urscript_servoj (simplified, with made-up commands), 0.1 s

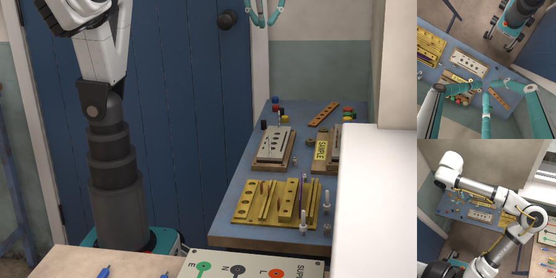R joints 122 33 -83 118 120 -98 -1, 458 -41 295, 0 0 -100, 0 100 0, 19, tips 0 -16 199, 14 7 200, -14 7 200. Torso joints 280. Base. Camera 668 -1287 569, -25 88 -41, 97 25 -7
servoj([2.1277, 0.5761, -1.4429, 2.0591, 2.0937, -1.7107, -0.0253])
rq_move(228)
set_thumb([0.000, -0.016, 0.199])
set_index([0.014, 0.007, 0.200])
set_middle([-0.014, 0.007, 0.200])
set_torso([0.280])
set_base([0.000, 0.000, 0.0000])

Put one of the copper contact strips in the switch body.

servoj([2.1048, 0.6311, -1.4533, 2.0975, 2.0688, -1.7061, -0.0487])
set_thumb([0.000, -0.015, 0.199])
set_index([0.014, 0.008, 0.200])
set_middle([-0.014, 0.008, 0.200])
set_base([0.000, 0.000, 0.0001])
